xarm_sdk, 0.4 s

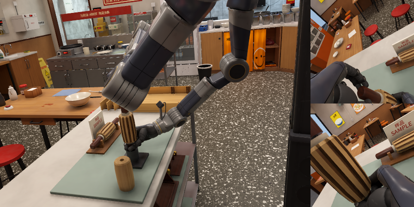R 482 22 82, 8 94 -34, 100 -9 0, 0, tips 16 35 123, 17 53 124, 6 45 62, -10 43 56, -22 42 51. L 481 5 290, 0 1 -100, -91 -42 0, 22, tips 15 -27 125, 24 -63 126, 6 -63 126, -10 -40 66, -22 -40 60. Base. Camera -44 722 581, 45 -82 -36, -89 -44 -12
right.set_servo_cartesian([481.8, 21.8, 82.1, 179.8, -69.9, 85.1])
right.set_gripper_position(0)
right.move_thumb(16.4, 35.5, 122.8)
right.move_index(17.1, 52.7, 124.1)
right.move_middle(6.2, 45.1, 62.4)
right.move_ring(-10.1, 43.4, 55.6)
right.move_little(-22.0, 41.9, 51.0)
left.set_servo_cartesian([481.4, 5.2, 290.4, 180.0, 0.5, -65.0])
left.set_gripper_position(192)
left.move_thumb(14.9, -26.6, 124.9)
left.move_index(24.0, -63.4, 125.9)
left.move_middle(6.1, -63.2, 125.7)
left.move_ring(-10.2, -40.3, 65.7)
left.move_little(-21.6, -39.5, 59.6)
base.move(0.0, 0.0, 0.0)

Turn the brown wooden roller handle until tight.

right.set_servo_cartesian([483.6, 19.2, 82.4, 179.4, -69.8, 85.4])
right.move_thumb(16.0, 49.1, 117.8)
right.move_index(17.9, 43.0, 120.4)
right.move_middle(6.1, 45.0, 62.6)
right.move_ring(-10.2, 43.5, 55.4)
right.move_little(-21.2, 41.1, 50.9)
left.set_servo_cartesian([481.6, 5.3, 289.6, 179.9, 0.5, -70.9])
left.set_gripper_position(38)
left.move_thumb(16.0, -45.4, 119.9)
left.move_index(23.0, -55.6, 123.6)
left.move_middle(6.1, -57.3, 122.9)
left.move_ring(-10.2, -40.3, 62.7)
left.move_little(-20.6, -39.5, 57.6)
